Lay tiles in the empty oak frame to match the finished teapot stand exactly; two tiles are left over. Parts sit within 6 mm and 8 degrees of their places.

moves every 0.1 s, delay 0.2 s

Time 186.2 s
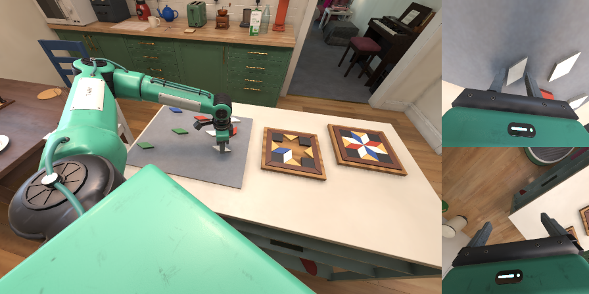C549 R653571239499600501421499562110e627510149 L502641366500600500493500600044e412560362 E538549

hold
hold
L499499500500501500460
L499500500500501500460
L499500499500500500464
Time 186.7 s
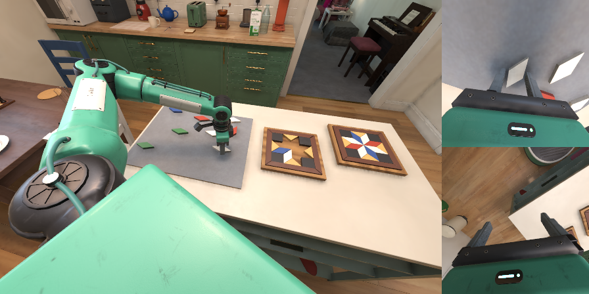C549 R653571239499600501421499562110e627510149 L502642366500600500493500600044e412560363 E538549

hold
hold
hold
L499491499
L501482499
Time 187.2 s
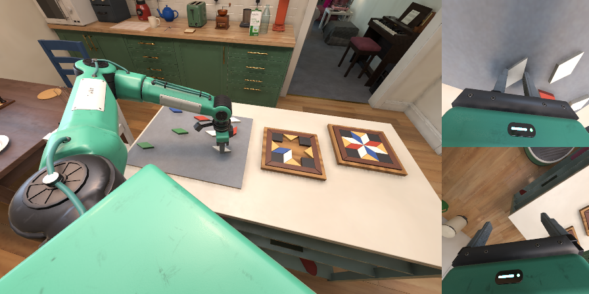C549 R653571239499600501421499562110e627510149 L502642366500600500494500600033e412560362 E538549

L510475500500502500500
L521474501500504500500
Re500499502 L533480502500505500500e533490513
L542487503500505500500
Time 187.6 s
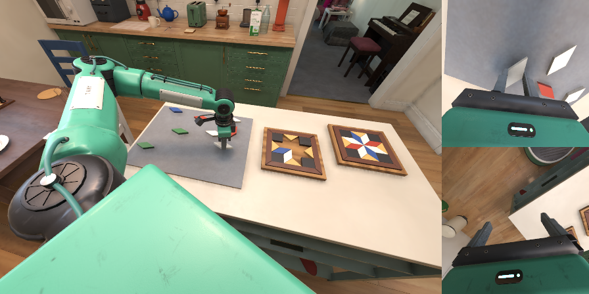C549 R653571239499600501421499562110e627510149 L505634366500600500496500600033e413559363 E538549

L548492504501505500500
L551496503501505500500
L552498503500506500500
L552498503500506499500e553498506
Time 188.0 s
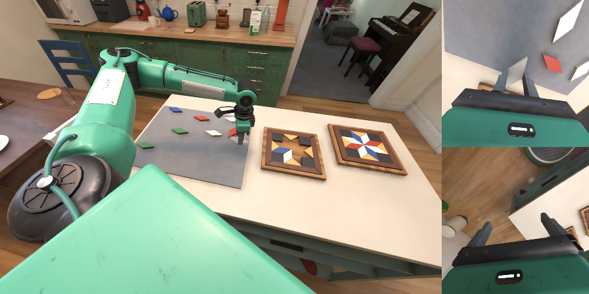C549 R653571239499600500421499562110e626509149 L521629368500600500502500600033e429555368 E538549

L552499503501505499500
L551500503501505499500
L549503503500506499500
L545506504500506499500
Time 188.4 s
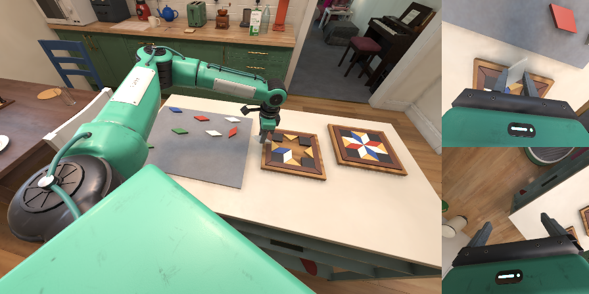C549 R653571239499600501421499562110e626509149 L547629369500600500512500599033e453555371 E538549

L536509503501505499500
L527511502501505499500
L517511502501504499500
L509510501
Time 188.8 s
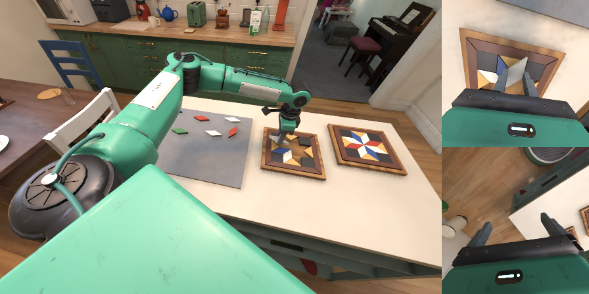C549 R653571239499600501421499562110e626509149 L566633370500600500520500598033e472559369 E538549

L503506500500501500500e506503498
L499502500e503500499
Le502499499
Re502499502
